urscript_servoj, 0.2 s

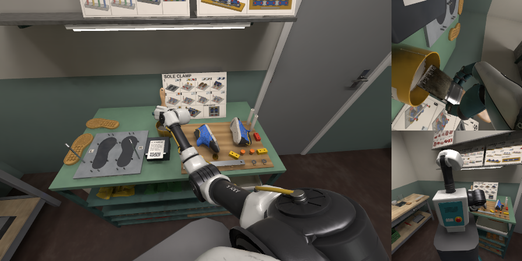R joints 37 0 70 22 -41 -94, 733 -215 136, 79 -37 -48, 43 90 1, 45, tips 16 16 124, 24 76 125, 7 76 126, -10 43 56, -22 41 51. Torso joints 415. Base. Head -30 45. Camera 66 -44 670, 61 -35 -71, -50 -87 0
servoj([0.6425, -0.0023, 1.2212, 0.3787, -0.7192, -1.6368])
rq_move(136)
set_thumb([0.016, 0.016, 0.124])
set_index([0.024, 0.076, 0.125])
set_middle([0.007, 0.076, 0.126])
set_ring([-0.010, 0.043, 0.056])
set_little([-0.022, 0.041, 0.051])
set_torso([0.415])
set_base([0.000, 0.000, 0.0000])
set_head([-0.5242, 0.7845])

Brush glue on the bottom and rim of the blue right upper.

servoj([0.6531, 0.0057, 1.2854, 0.3021, -0.7831, -1.5219])
rq_move(176)
set_thumb([0.018, 0.047, 0.116])
set_index([0.023, 0.061, 0.122])
set_middle([0.006, 0.060, 0.121])
set_base([0.000, 0.000, -0.0002])
set_head([-0.5223, 0.7844])
